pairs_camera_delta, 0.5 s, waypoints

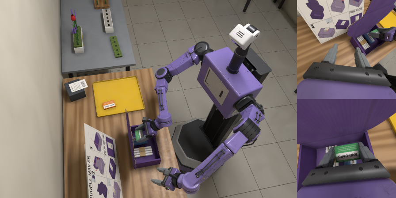R -59 220 1541, -73 48 49, -18 -82 54, 73. L 44 384 1261, -68 6 73, 48 -71 51, 54. Base. Camera 2274, 5 -56 -83

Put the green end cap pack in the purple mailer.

R: position x=-10 y=+37 z=+49 rotation rx=+0.6 ry=+3.1 rz=-2.5 grip=-10 | L: position x=+0 y=+0 z=+0 rotation rx=+0.0 ry=-0.2 rz=+0.0 | base forward=+0 left=+0 turn_left=+0.0
